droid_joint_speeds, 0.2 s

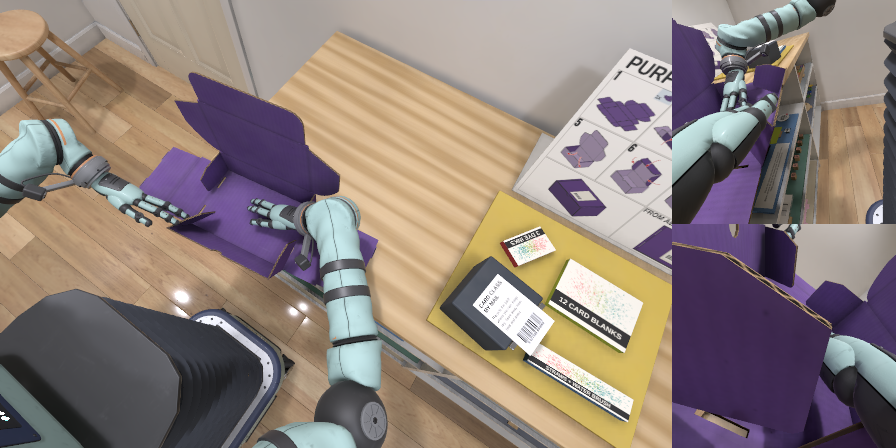R joints 49 34 -47 79 112 -75 -30, 470 -61 784, -14 11 -98, 6 99 11, 24, tips 47 87 62, 22 120 82, 4 128 86. L joints 6 34 -7 122 111 -100 13, 310 148 844, -36 -35 -86, -53 84 -12, 26, tips 46 -87 63, 22 -120 82, 3 -131 83. Torso joints 237. Base. Camera 328 -293 1440, 32 20 -93, 56 -83 1

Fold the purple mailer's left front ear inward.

[0.00, 0.00, 0.00, 0.00, 0.00, 0.00, 0.00, 0.89, 0.000, 0.000, 0.000, 0.000, 0.000, 0.000, 0.000, 0.000, 0.000, 0.43, 0.22, -0.43, -0.32, 0.45, -0.15, 0.45, 0.67, 0.000, 0.000, 0.000, 0.000, 0.000, 0.000, 0.006, -0.009, -0.007, 0.000, 0.000, 0.000, 0.00]
